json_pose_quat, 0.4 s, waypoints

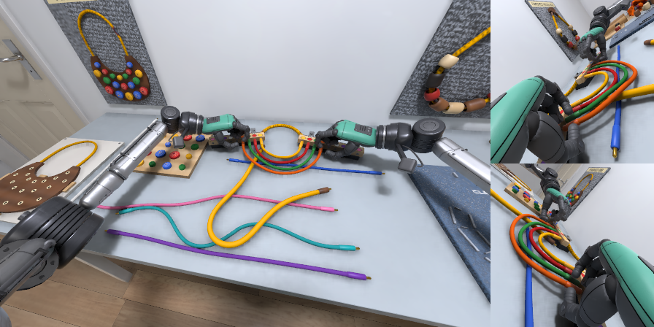R 660 -124 28, 23 51 -83, 24 79 56, 6, tips 18 31 106, 18 63 108, 6 43 73, -10 41 65, -21 39 59. L 663 121 30, 15 -54 -83, -26 78 -56, 6, tips 17 -32 106, 18 -62 108, 7 -43 74, -10 -40 66, -21 -39 59. Base. Head 10 27. Camera 218 16 379, 70 16 -69, 17 -98 -5
{"right": {"position": [0.660, -0.124, 0.028], "rotation": [0.077, 0.152, 0.944, 0.283], "gripper": 0.006, "thumb": [0.018, 0.031, 0.106], "index": [0.018, 0.063, 0.108], "middle": [0.006, 0.043, 0.073], "ring": [-0.010, 0.041, 0.065], "little": [-0.021, 0.039, 0.059]}, "left": {"position": [0.663, 0.121, 0.030], "rotation": [0.035, -0.150, 0.944, -0.293], "gripper": 0.006, "thumb": [0.017, -0.032, 0.106], "index": [0.018, -0.062, 0.108], "middle": [0.007, -0.043, 0.074], "ring": [-0.010, -0.040, 0.066], "little": [-0.021, -0.039, 0.059]}, "base": [0.000, 0.000, 0.000], "head": [0.178, 0.474]}

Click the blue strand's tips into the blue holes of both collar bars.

{"right": {"position": [0.633, -0.144, 0.054], "rotation": [0.068, 0.223, 0.938, 0.255], "gripper": 0.007, "thumb": [0.018, 0.030, 0.106], "middle": [0.006, 0.044, 0.073], "ring": [-0.010, 0.040, 0.066]}, "left": {"position": [0.632, 0.125, 0.056], "rotation": [0.032, -0.115, 0.958, -0.262], "thumb": [0.017, -0.030, 0.106], "index": [0.018, -0.064, 0.108], "ring": [-0.010, -0.040, 0.065]}, "head": [0.179, 0.475]}
